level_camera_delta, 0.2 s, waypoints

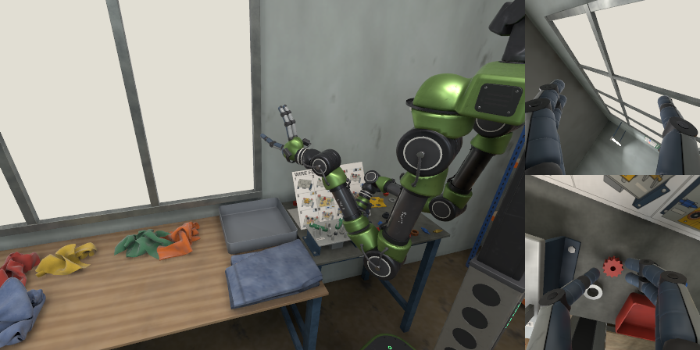R 488 880 1186, 0 100 0, 76 0 65, 35, tips 0 -27 146, 12 26 146, -12 25 146. L 35 293 966, -58 -62 53, -46 79 41, 126, tips 0 75 145, 12 -74 147, -12 -74 147. Base. Camera 924, 0 45 89, 100 1 0

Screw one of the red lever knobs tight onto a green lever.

R500515500500500500494t500505500i500496500m500497500 L500500500500500500500i500500500m500500500 B500500500
